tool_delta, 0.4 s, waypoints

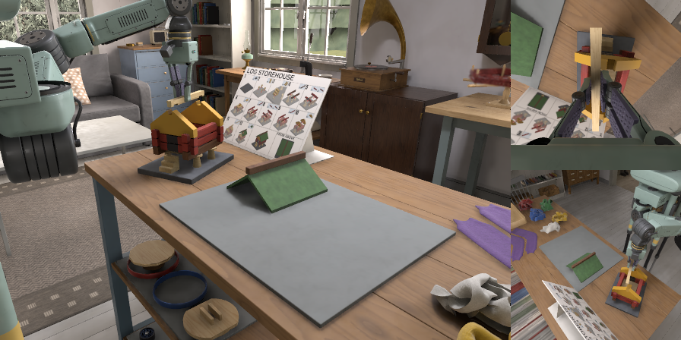R -208 217 1145, 1 100 -1, -93 1 36, 13. Base. Camera 1253, 0 37 93, 100 0 0

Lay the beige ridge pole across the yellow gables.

R468522504499499511487 B500500500
